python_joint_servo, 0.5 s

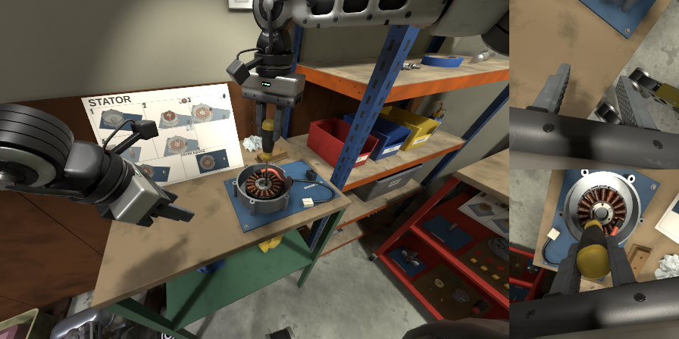R joints 127 31 -113 91 -59 87 99, 454 -139 234, 0 1 -100, 72 69 1, 28. L joints 115 50 -106 134 -90 55 -151, 360 73 150, 26 -41 -88, -84 -54 0, 54. Torso joints 377. Base. Head -14 40. Camera 122 -21 419, 74 -19 -65, -25 -97 0
right.servo_j([2.220, 0.543, -1.980, 1.592, -1.025, 1.522, 1.733])
right.gripper.move(0.028)
left.servo_j([2.000, 0.865, -1.854, 2.331, -1.571, 0.966, -2.643])
left.gripper.move(0.054)
torso.move(0.377)
base.move(0.000, 0.000, 0.000)
head.move(-0.250, 0.701)

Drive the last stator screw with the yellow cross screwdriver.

right.servo_j([2.111, 0.569, -1.831, 1.574, -1.106, 1.611, 0.591])
right.gripper.move(0.019)
left.servo_j([1.999, 0.864, -1.855, 2.332, -1.573, 0.965, -2.642])
